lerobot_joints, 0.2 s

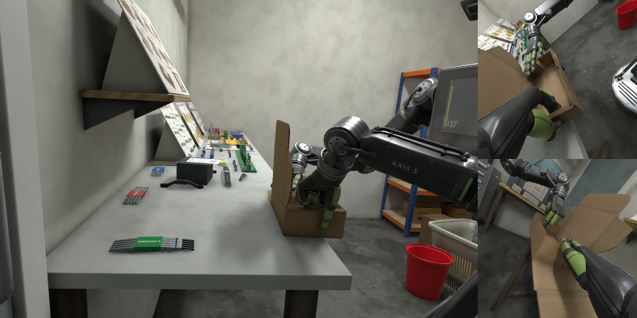R joints 21 32 -21 89 91 -60 -57, 487 -133 847, 12 45 -89, 40 79 46, 28, tips 48 106 74, 27 144 97, 4 153 102, -17 143 99, -39 121 88. L joints 52 32 -51 89 79 -79 -44, 485 110 885, 1 9 -100, -8 99 9, 4, tips 15 -37 123, 23 -55 124, 6 -57 122, -10 -44 55, -22 -42 50. Torso joints 435. Base. Camera 722 729 1144, -7 -98 -19, -100 6 5
{"right_j1.pos": 20.7, "right_j2.pos": 32.5, "right_j3.pos": -20.9, "right_j4.pos": 89.1, "right_j5.pos": 90.9, "right_j6.pos": -59.7, "right_j7.pos": -57.5, "right_grip.pos": 29, "right_thumb_x.pos": 47.9, "right_thumb_y.pos": 105.8, "right_thumb_z.pos": 73.5, "right_index_x.pos": 26.6, "right_index_y.pos": 143.7, "right_index_z.pos": 96.5, "right_middle_x.pos": 3.9, "right_middle_y.pos": 153.3, "right_middle_z.pos": 102.2, "right_ring_x.pos": -17.3, "right_ring_y.pos": 143.1, "right_ring_z.pos": 98.9, "right_little_x.pos": -39.3, "right_little_y.pos": 121.1, "right_little_z.pos": 87.7, "left_j1.pos": 52.0, "left_j2.pos": 32.4, "left_j3.pos": -51.3, "left_j4.pos": 88.5, "left_j5.pos": 79.1, "left_j6.pos": -79.0, "left_j7.pos": -44.0, "left_grip.pos": 4, "left_thumb_x.pos": 14.8, "left_thumb_y.pos": -37.2, "left_thumb_z.pos": 123.3, "left_index_x.pos": 22.9, "left_index_y.pos": -55.3, "left_index_z.pos": 123.8, "left_middle_x.pos": 6.2, "left_middle_y.pos": -57.0, "left_middle_z.pos": 122.2, "left_ring_x.pos": -9.8, "left_ring_y.pos": -43.5, "left_ring_z.pos": 54.9, "left_little_x.pos": -21.6, "left_little_y.pos": -42.1, "left_little_z.pos": 50.4, "t1.pos": 434.6, "forward.pos": 0.0, "left.pos": 0.0, "turn_left.pos": 0.0}

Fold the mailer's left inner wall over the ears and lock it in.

{"right_j1.pos": 20.5, "right_j2.pos": 32.4, "right_j3.pos": -22.2, "right_j4.pos": 88.6, "right_j5.pos": 89.0, "right_j6.pos": -59.8, "right_j7.pos": -57.9, "right_grip.pos": 35, "right_thumb_x.pos": 58.9, "right_thumb_y.pos": 99.8, "right_thumb_z.pos": 78.6, "right_index_x.pos": 26.6, "right_index_y.pos": 143.8, "right_index_z.pos": 96.4, "right_middle_x.pos": 3.9, "right_middle_y.pos": 152.4, "right_middle_z.pos": 103.0, "right_ring_x.pos": -19.3, "right_ring_y.pos": 137.1, "right_ring_z.pos": 105.9, "right_little_x.pos": -39.6, "right_little_y.pos": 123.2, "right_little_z.pos": 84.5, "left_j1.pos": 50.7, "left_j2.pos": 32.1, "left_j3.pos": -51.9, "left_j4.pos": 86.8, "left_j5.pos": 78.7, "left_j6.pos": -78.2, "left_j7.pos": -45.2, "left_grip.pos": 1, "left_thumb_x.pos": 17.6, "left_thumb_y.pos": -56.0, "left_thumb_z.pos": 116.2, "left_index_x.pos": 22.4, "left_index_y.pos": -49.8, "left_index_z.pos": 121.7, "left_middle_x.pos": 5.8, "left_middle_y.pos": -51.7, "left_middle_z.pos": 120.7, "left_ring_x.pos": -9.9, "left_ring_y.pos": -43.2, "left_ring_z.pos": 56.0, "left_little_x.pos": -21.2, "left_little_y.pos": -42.1, "left_little_z.pos": 50.5, "t1.pos": 433.7, "forward.pos": 0.1, "left.pos": -0.1, "turn_left.pos": 0.0}
